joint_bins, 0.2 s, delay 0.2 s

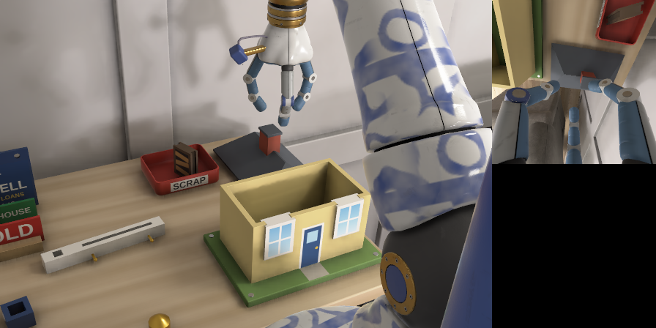R joints 14 41 -14 78 10 62 -1, 569 -213 152, 1 -1 -100, 88 -47 1, 52, tips 0 -34 147, 30 17 146, -30 17 147. Torso joints 528. Camera -135 331 597, 70 -47 -53, -55 -84 2

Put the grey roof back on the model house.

131 136 133 118 125 131 112 94 128 128 128 128 128 128 128 128 128 128
